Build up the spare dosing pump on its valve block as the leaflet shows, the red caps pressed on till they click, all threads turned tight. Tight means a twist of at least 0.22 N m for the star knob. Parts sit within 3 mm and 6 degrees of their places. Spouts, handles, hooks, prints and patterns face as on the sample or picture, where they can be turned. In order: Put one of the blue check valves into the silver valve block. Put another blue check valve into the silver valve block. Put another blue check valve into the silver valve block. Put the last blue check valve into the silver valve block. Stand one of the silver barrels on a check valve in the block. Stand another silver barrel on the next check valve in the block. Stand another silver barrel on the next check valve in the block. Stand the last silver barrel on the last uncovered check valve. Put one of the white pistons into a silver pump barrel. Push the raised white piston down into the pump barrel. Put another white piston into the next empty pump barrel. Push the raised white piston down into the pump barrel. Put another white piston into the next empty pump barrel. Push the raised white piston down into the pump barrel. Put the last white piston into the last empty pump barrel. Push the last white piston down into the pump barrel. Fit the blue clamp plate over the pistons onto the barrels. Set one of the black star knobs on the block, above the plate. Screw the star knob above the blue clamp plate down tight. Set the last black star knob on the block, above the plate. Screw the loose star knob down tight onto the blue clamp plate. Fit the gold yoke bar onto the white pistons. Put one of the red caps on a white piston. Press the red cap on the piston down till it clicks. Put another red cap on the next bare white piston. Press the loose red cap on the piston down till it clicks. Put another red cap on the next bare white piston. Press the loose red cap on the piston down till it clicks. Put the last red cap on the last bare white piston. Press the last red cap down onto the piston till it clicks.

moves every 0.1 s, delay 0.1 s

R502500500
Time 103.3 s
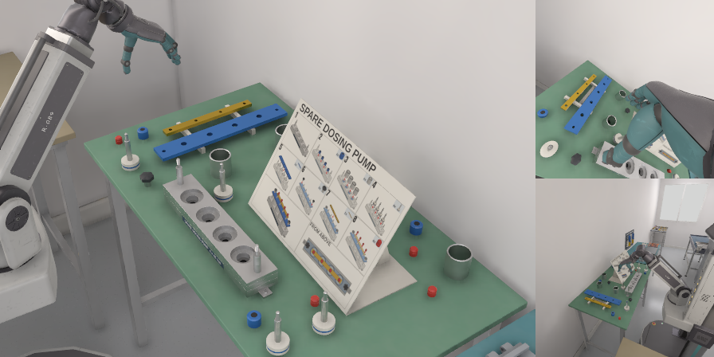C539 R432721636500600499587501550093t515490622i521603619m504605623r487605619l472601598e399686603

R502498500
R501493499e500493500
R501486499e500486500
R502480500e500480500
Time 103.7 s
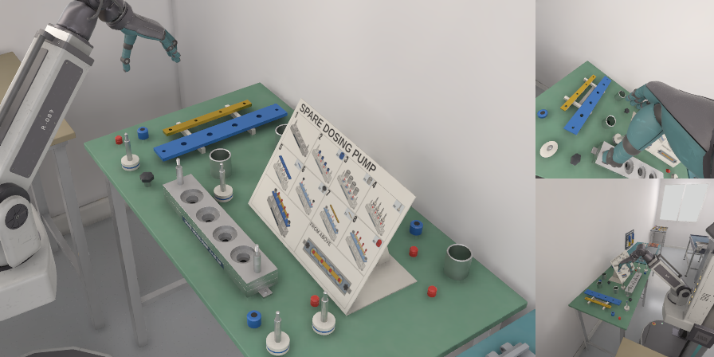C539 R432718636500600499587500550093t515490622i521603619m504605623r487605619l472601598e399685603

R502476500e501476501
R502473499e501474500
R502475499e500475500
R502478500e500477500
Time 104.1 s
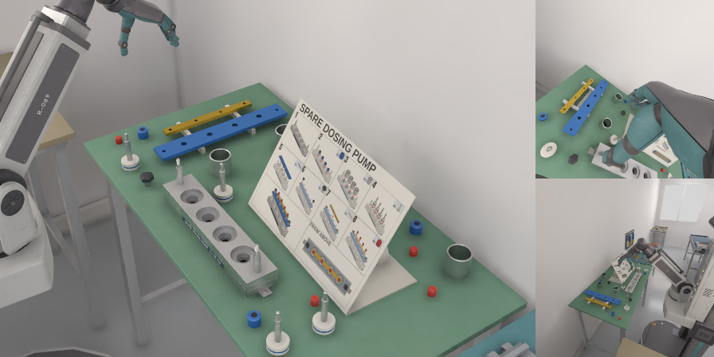C539 R432707636500600499587500550093t515490622i521603619m504605623r487605619l472601598e399675604

R501478500e500478500
R501478500e500478500
R502479499e500478500
R502478499e501478500
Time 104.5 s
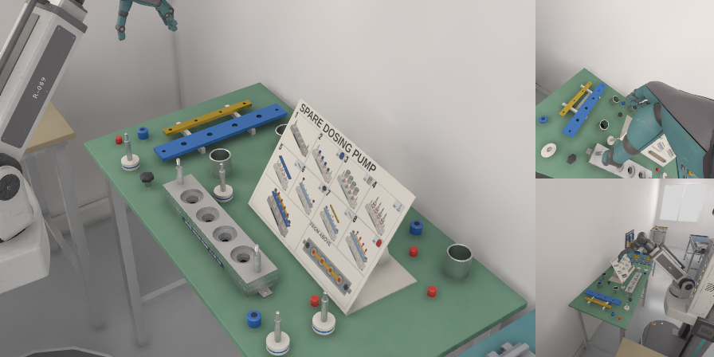C539 R432696636500600499587500550093t515490622i521603619m504605623r487605619l472601598e399662604

R502478500e500478500
R502481500e500481501
R502488500e499486499
hold
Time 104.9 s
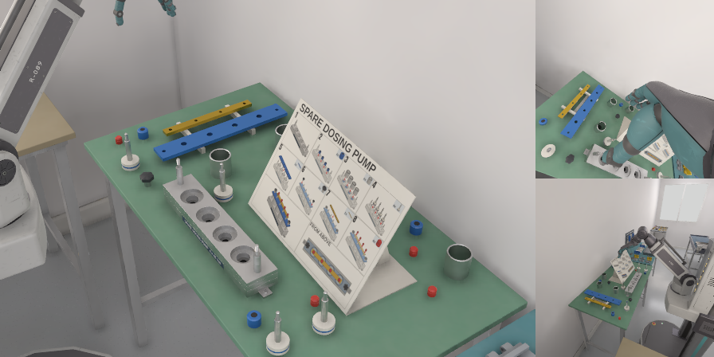C539 R432688636500600499587500550093t515490622i521603619m504605623r487605619l472601598e399654604

hold
hold
hold
R502499499
hold
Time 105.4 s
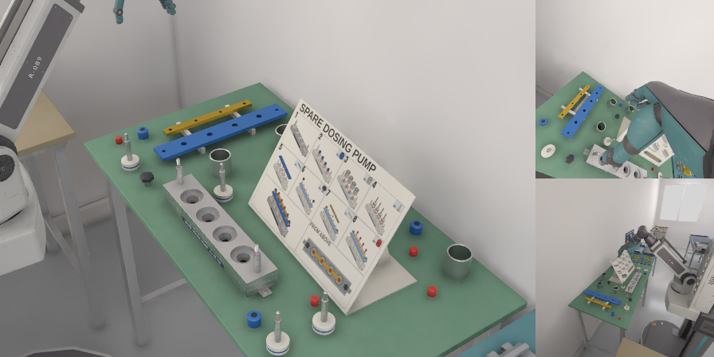C539 R432688636500600499587500550093t515490622i521603619m504605623r487605619l472601598e399654604

Rr500499500
Ri501500500m501500500r500482503l500494503
Ri502500500m502500500r501452496l501474507
Rr502438475l507445495
Rr503448462l509441475
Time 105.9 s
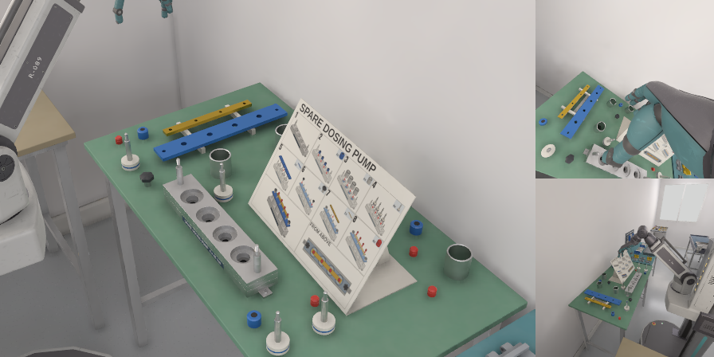C539 R432688636500600499587500550093t515490622i523603619m505605623r488573621l472585604e399654603

Ri501500500r503471463l508459467
Rr501491483l504484477
Rr501498495l503496489
R502501500t500502500i500499500m500498500r500499495l502499495
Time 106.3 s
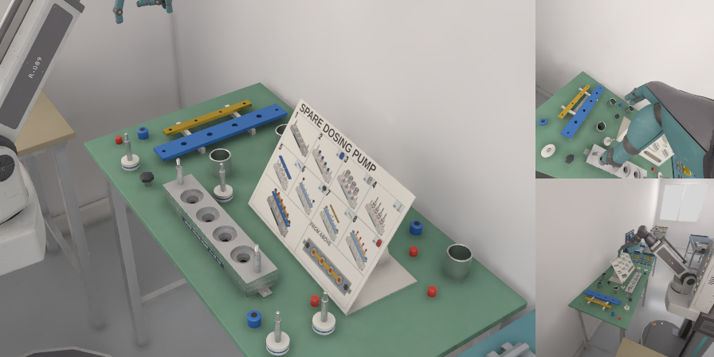C539 R432688636500600499587500550093t515490622i524603619m506605623r491533583l481533574e399654603

R503504504t500505500i500496501m500495500l501499497
R504509509t500509500i500493502m500492500r500499496
R504516515500501500500t500510500i500491503m500490500
R504522520500502500500t500511500i500491503m500489500
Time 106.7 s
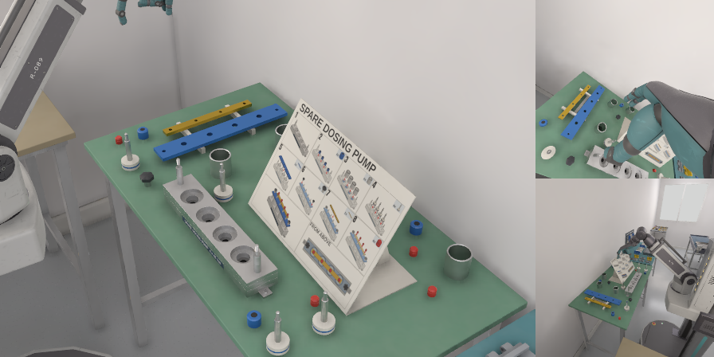C539 R433692640500600499587501549083t515498622i524597621m506597623r491532579l482532570e400657607

R504530525500502500500t500511500i500491502m501489500
R502536529501502500500t500511500i500491501m501489500
R501539530501502500500t500507500i500496501m500495500
R499541531501502500500t500499500i500495500m500496500
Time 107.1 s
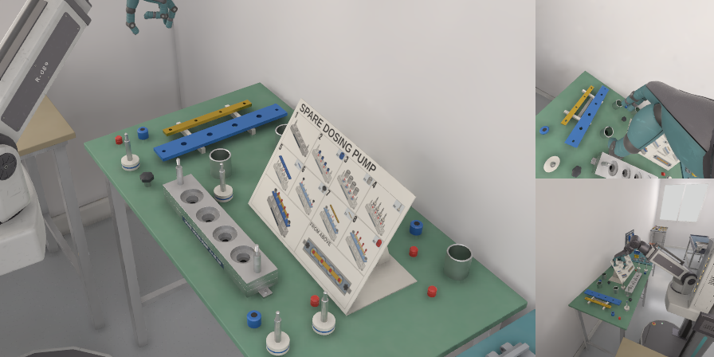C539 R433705650500600499588501547061t515510622i524587623m507585623r491532579l482532570e400666614

R498542529501503500500t500498500
R496543528501503500500t499500500
R495544526501502500500t500501500i500501500
R494545525501502500500t500509499i500497500m500495499r500499497l501500499
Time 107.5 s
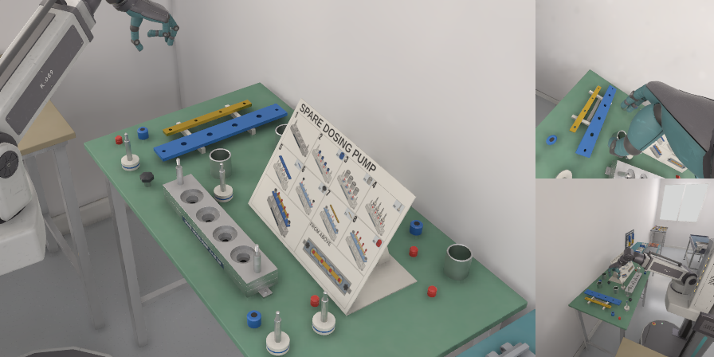C539 R431724663500600499590500543058t515510622i524583623m506583623r491532579l482532570e398680625

R492545522501503500500t500501500i500499500m499500500r500500499l501500500
R490546521501503501500t500505500i500498500m500498500r500500499
R489546518500503500500t500498500i500501500m500503500l500500501
R488547516500503500500
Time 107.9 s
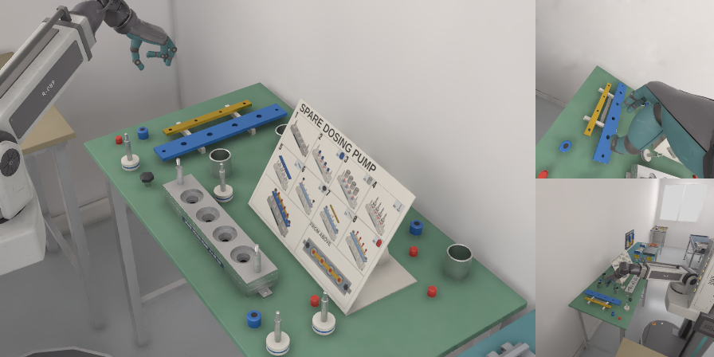C539 R427744673500600500592500540052t515514622i524582623m506581623r491532578l482532570e394696634

R488548513m500502500
R487548510501502501500
R487548507501503501500
R487547504500503500500
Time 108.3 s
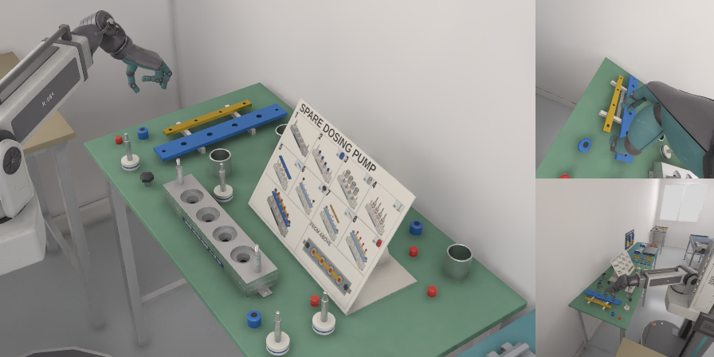C539 R420768678500600500594500535056t515513622i524583623m506583623r491532578l482532570e388717641

R488543501500503500500
R489538499
R492531497
R495524496500501500500
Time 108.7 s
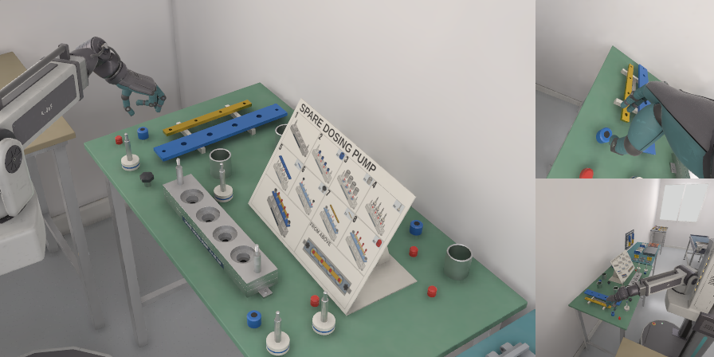C539 R415785678500600500594500533056t515513622i524583623m506583623r491532578l482532570e383731642

R498517497
R500511499
R502505500
R502501500
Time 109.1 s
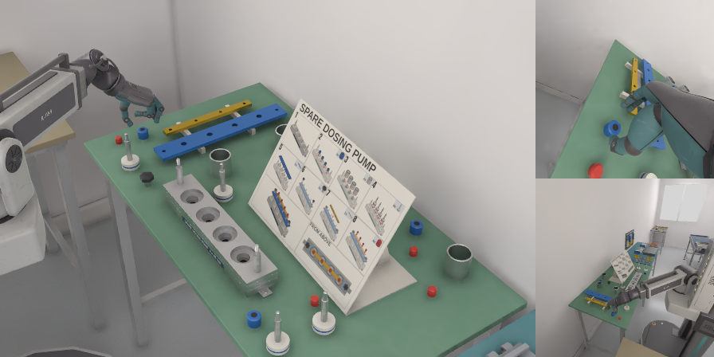C539 R414790677500600500595500532056t515513622i524583623m506583623r491532578l482532570e383735641

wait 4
R502499500
hold
R502500499
hold
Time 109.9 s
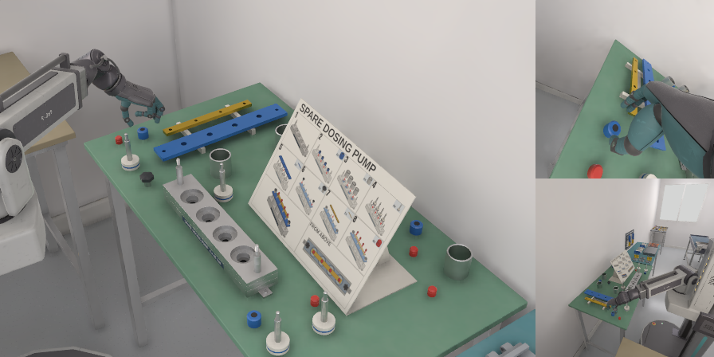C539 R415790677500600500595500532056t515513622i524583623m506583623r491532578l482532570e383735641

hold
R500504498t500501500m500498500
R499508497t500504500i500496500m500495500
R499512497t500508500i500493500m500492500
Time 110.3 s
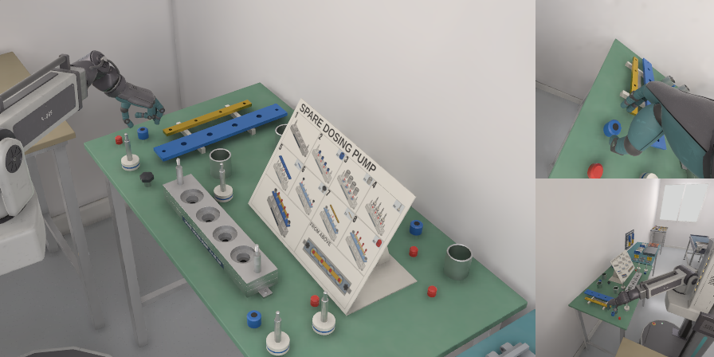C539 R414792677500600500595500532053t515514622i524582623m506582623r491532578l482532570e383737641

R500513498t500510500i500490500m500490500
R501512499t500508500i500490500m500489500
R501510499t500505500i500489500m500489500
R501507499t500504500i500493500m500495500
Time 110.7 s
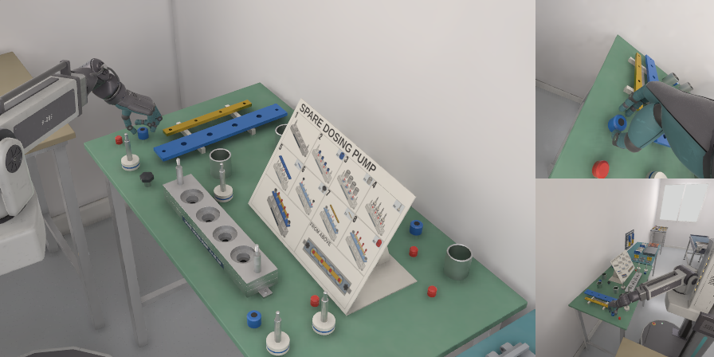C539 R414797676500600500595500532031t515523622i524570623m506569623r491532578l482532570e382741640

R502504500t500505500i500494500m500495500
Rt500503500
Rt500505498i499495499m500497499
Rt502521493i498488497m499490496r500499496l501500498
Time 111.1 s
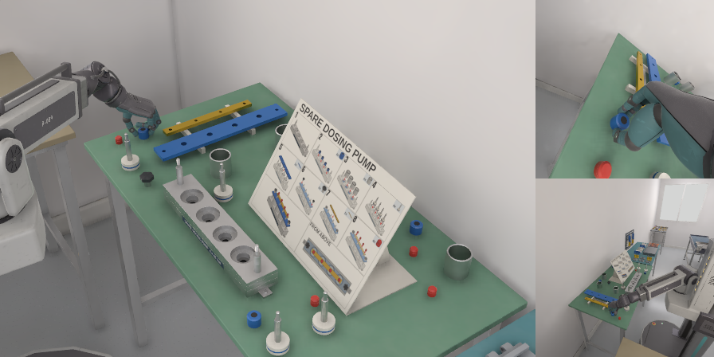C539 R414798676500600500595500532025t515525622i524565623m506565623r491532578l482532570e382742641

Rt504534485i497481494m499484492l502499496
Rt505537482i497479493m499482491r500499496
Rt505537482i497478493m500482491r500499496l502499496
R501498499t505536483m500483492r500499496l501499496
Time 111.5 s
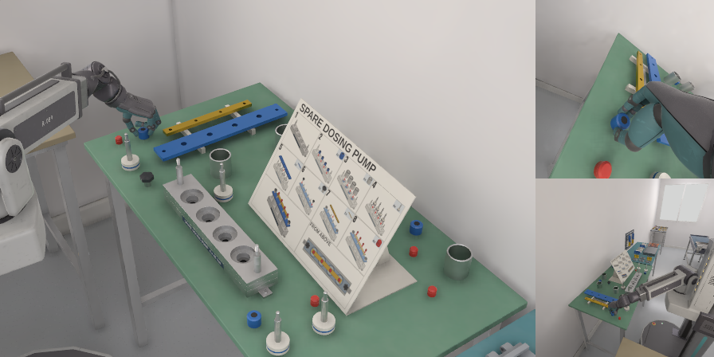C539 R414798676500600500595500532021t515527621i523564623m506563622r491530575l483531565e382742641

R501493499t504533485i498480494m499484493r500499496l501499496
R501487500500501501500t504529487i498483495m498486494r500499496l501500496
R502484502501505501500t503524491i498486496m499489496r500499496l501500497
R505484503500510500500t503519494i498489498m500491497r500499496l501500497
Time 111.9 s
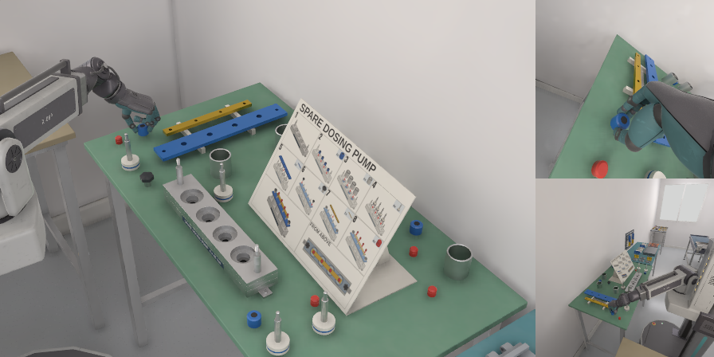C539 R414794676500600500595500531021t514527621i525563623m506564622r491529571l484530561e383739640

R509482503500515500500t503516495i498490498m500492498r500499496l500500498
R514481502500518500500t502514496i498491498m500493498r500500496
R523481498500519500500t502511497i498493499m500495498r500500496l500501499
R533482492500518500500t502510497i499495499m500496498l500501499
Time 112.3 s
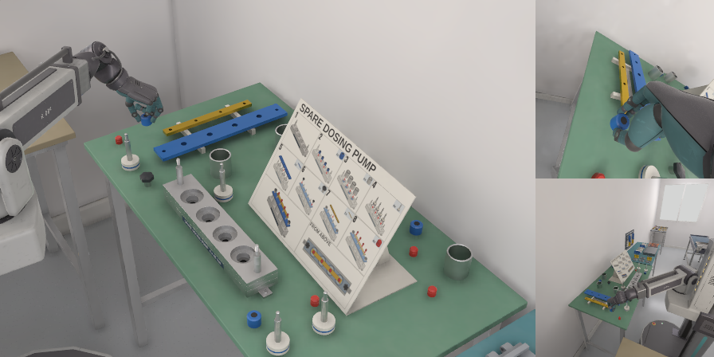C539 R420786677500600500600500504023t515526622i524563623m506563623r492529567l483530558e386732648

R542485486500515500500r500500497
R548489481500511500500t502515495i499493498m500495498r500500497
R550493478t503521493i498490497m500492497
R550495475500500499500t503524492i498487497m500490496
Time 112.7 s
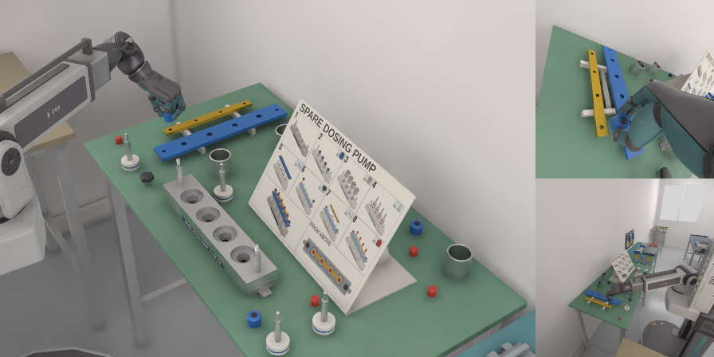C539 R436781671499600501599501488023t515526622i524564623m506564622r492528565l483531556e397728648

R548496472500494499500t504529488i497483495m499486494
R547497470500489499500t504532486i497482495m499485493
R544497468500485499500t503530488i497483495
R541498467500483499500t503528489i497485496m500486494
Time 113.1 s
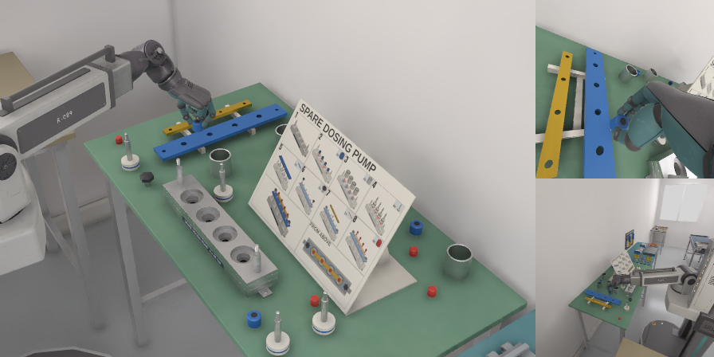C539 R459779657499600501600501502021t516527621i524563623m506564623r492528564l483531556e418726632

R536498469500481499500t502525491i498487497m500488495
R531499471500480499500t501521492i498489497m500490496
R526499472500481499500t501517495i498492498m500492497
R523499474501481499500t500513496i498494499m500494498
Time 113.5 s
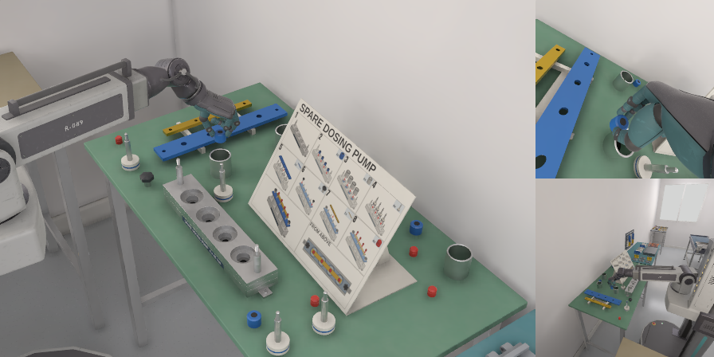C539 R472778644499600501595500530022t516526622i524562623m506564623r492528564l483531556e430726615

R520499475501481500500t500511497i499495499m500495498
R517500475500481500500t500510497i499496499
R515500476500481499500t501512497i499495499
R513500477500481499500t502516495i498494498m500493497
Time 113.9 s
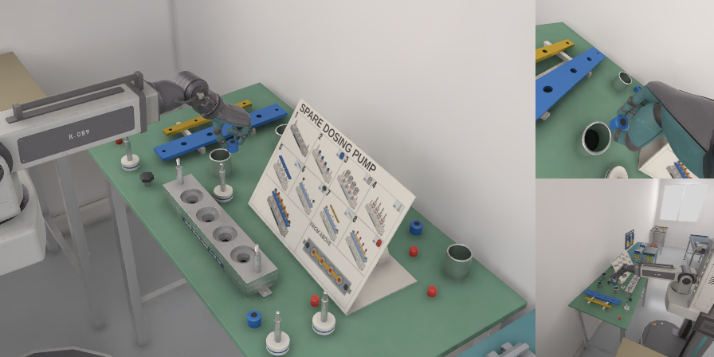C539 R480778634499600501583500556023t515526622i524562623m506564623r492528564l483531556e439726601

R511500477500481500500t502520494i498492498m500491497
R510500479499483500500t502521493i498490497m500490496
R507500487500489500500t503527489i498486496m500487494
R503501496500496500500i498485496m499486494
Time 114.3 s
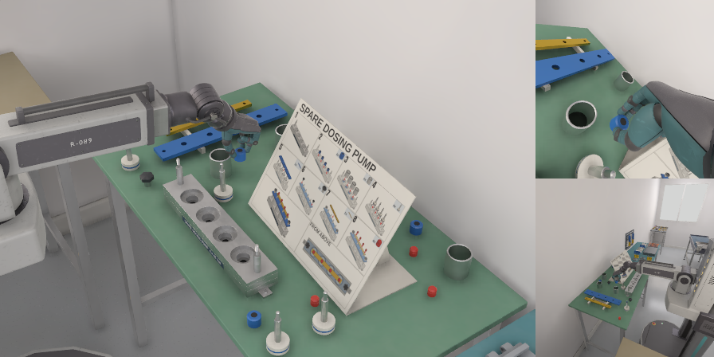C539 R483778626499600501569500573022t515527622i524563623m506564623r492528564l483531556e445726592

Rt502527489
R500500500m499485494
hold
Rt502523492i497487497m500487495
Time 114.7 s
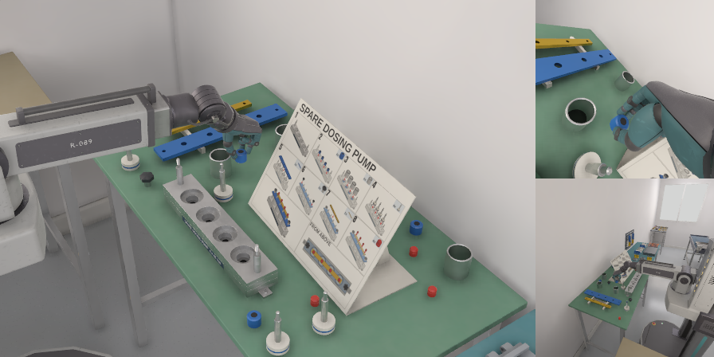C539 R483778626499600501567500574021t515527621i525563623m505564623r492528564l483531556e446726591

Rt501520493i497489497m501489496
R500501500t501518494i498490497m501491496
Rt501514495i499493498m501493497
Rt500512497i499495499m500494498
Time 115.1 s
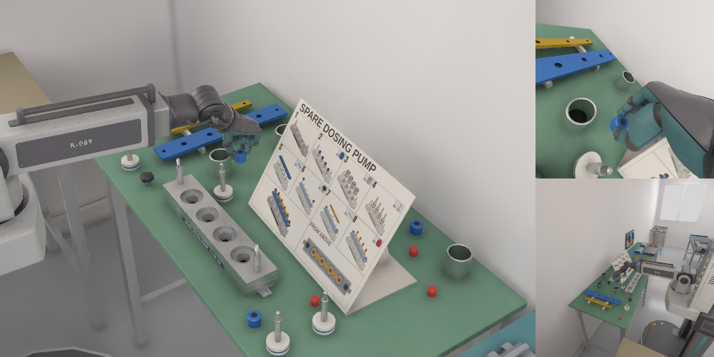C539 R483779626499600501567500574022t515527622i524563623m506565623r492528564l483531556e446726591

Rt500510497m500495498
Rt501516495i498492498m500491497r500501499l501500501
R503500495500495500500t502522492i498489497m499488495
R505500486500488500500t502521493m499489496
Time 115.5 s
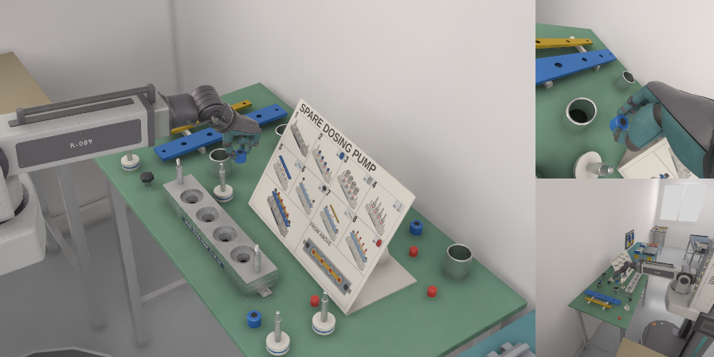C539 R483779625499600501565500576022t515527622i524563623m506565623r492529564l483531556e446726590

R506501479500483500500t502523492i498488497m499488495
R506501477500481500500t503526490i497487496m500486494r500500498
R505501477500481501500
R503501476500481501500
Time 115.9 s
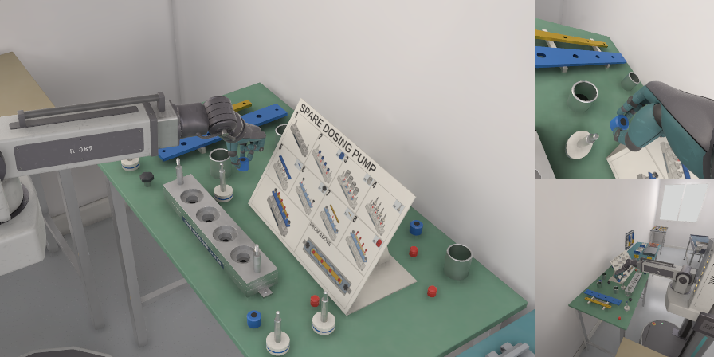C539 R485779616499600501543500590021t515527622i524562623m506564623r492529564l483531556e454726580

R502501475499481500500t503525491
R502501475499481500500
R501501473500481501500t502524491i498488497m500487495
R500502470500481501500t502523492m500488495
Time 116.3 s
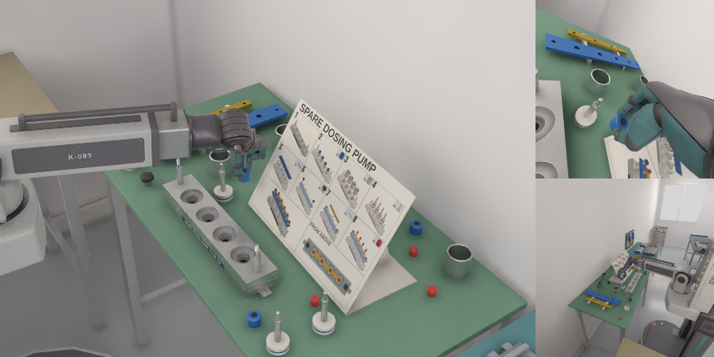C539 R486779604499600501515499599022t515527622i524563623m506564623r492529564l483531556e462727570

R498503466499481500500t502522492i498489497
R497503459499482500500t502521493m499489496
R497503453499486501500t502519494i498490498
R498504448499493501500m500490496
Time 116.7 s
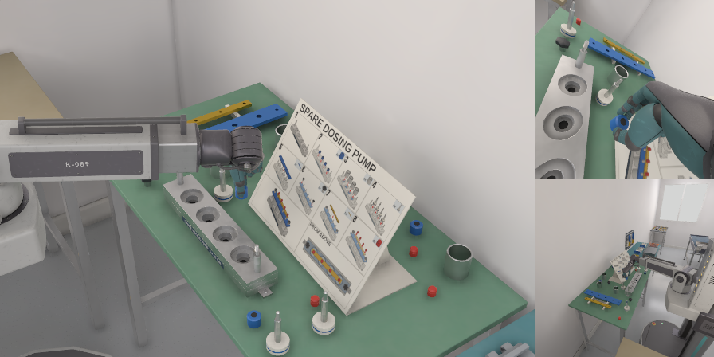C539 R484780587499600501490499599022t515527622i524563623m506564623r492529564l483531556e467727557

R499504447499502501500
R501504450499511501500t501517494i498491498
R504504458499517501500t501516495i498493498m500492497
R505504466499519501500t501515495m500493497
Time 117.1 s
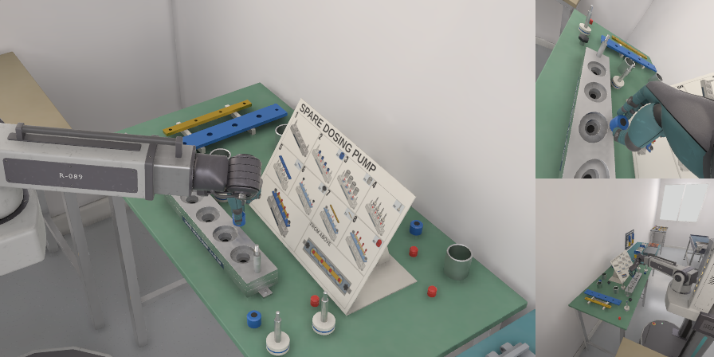C539 R484782566498600501502499600022t515526622i524562623m506564623r492529564l483531556e464729540

R506503472499519500500
R506502476499520500500t502517495m500492497
R506502480499519500500t502519494i499492498m500491497
R505503484499517500500t502522493i499491498m500490496
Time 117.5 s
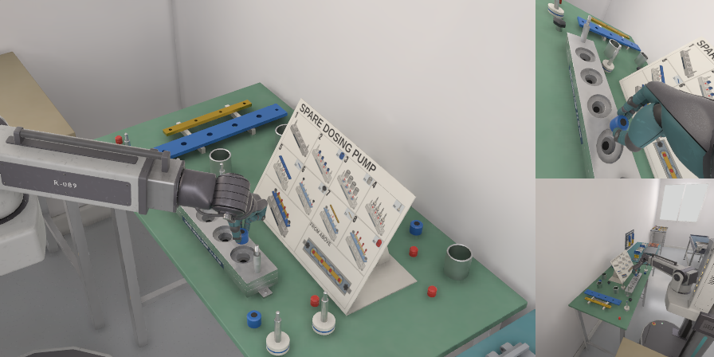C539 R487783555498600501530499595022t515526622i524562623m506564623r492529564l483531556e459729531

R505503487499514500500i498490498
R504502490500511500500t502521493
R503503492500508500500t502519494
R502505493
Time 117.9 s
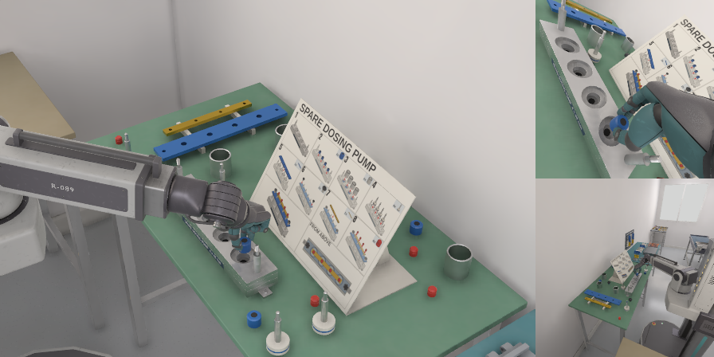C539 R488784550498600502546499589022t515526622i524562623m507564623r492529564l483531556e456730528

R501505495499501500500t502518494i499491498m499491496
Ri499492498
Rt502517495
Rm500491497
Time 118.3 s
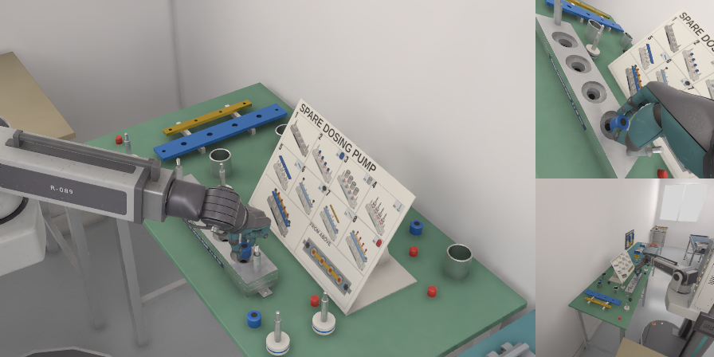C539 R488785549498600501547500588022t515526622i524562623m506564622r492529564l483531556e455731527

Rt502518494
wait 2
R501500501t502517495
hold
R501500501
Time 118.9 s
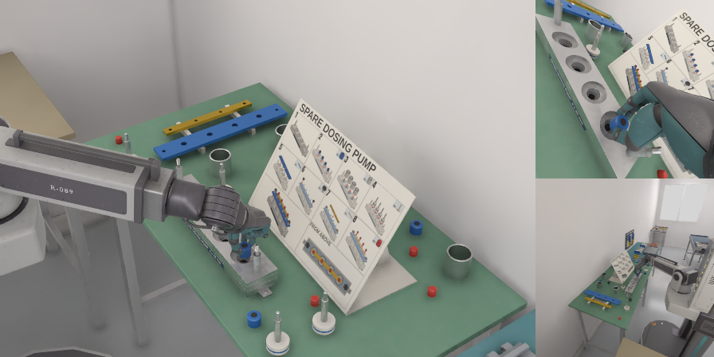C539 R488785549498600501547500588022t515526622i524562623m506564623r492529564l483531556e455731527

R501500501
Rt501516495i498493498m500492497
R501501501
R500504502501500501500
R500508503502500502500
R500509503t502517494
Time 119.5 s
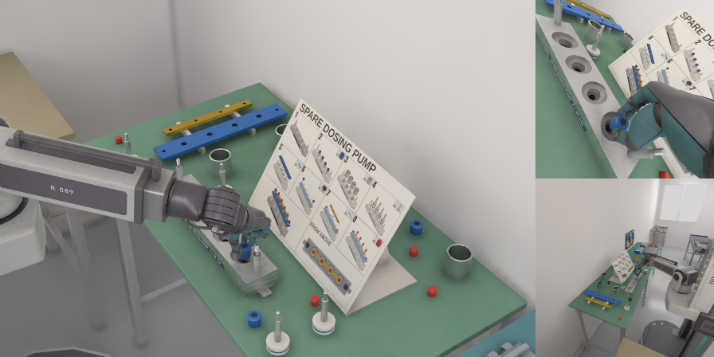C539 R488787550497600502547500588022t515526622i524562623m506564623r492529564l483531556e456733527

R501508502
R501507501
R501508500t501520494i498491498m500491496
R502509501t501525491i498489497m500490495
